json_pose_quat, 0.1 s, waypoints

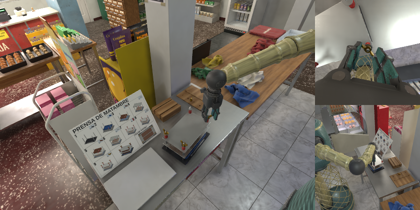R 601 -273 1035, -1 1 -100, -50 -87 0, 42. Base. Camera 275 301 1722, 59 -43 -69, -65 -76 -8
{"arm": {"position": [0.601, -0.273, 1.035], "rotation": [0.004, -0.966, 0.259, 0.008], "gripper": 0.042}, "base": [0.000, 0.000, 0.000]}

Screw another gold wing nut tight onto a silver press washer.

{"arm": {"position": [0.612, -0.275, 1.033], "rotation": [0.000, -0.964, 0.265, 0.004], "gripper": 0.002}, "base": [0.000, 0.000, -0.001]}
